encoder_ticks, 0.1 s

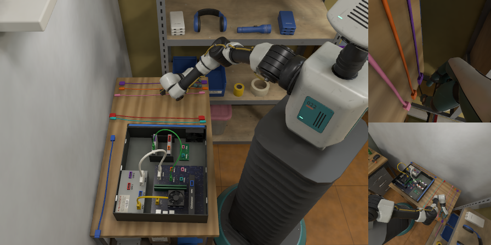R joints -37 56 63 50 -101 94, -123 -621 38, -59 57 -58, -71 -70 3, 10, tips 15 29 125, 15 64 125, 6 44 75, -10 40 66, -21 39 59. Torso joints 445. Base. Camera 735 111 1215, -42 -42 -81, -70 71 0
1629,2682,2768,2616,902,3113,10,15,29,125,15,64,125,6,44,75,-10,40,66,-21,39,59,445,0,0,2048

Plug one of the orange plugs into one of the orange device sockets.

1705,2630,2689,2534,905,3065,10,15,29,125,15,64,125,6,43,75,-10,40,66,-21,39,59,445,0,0,2048
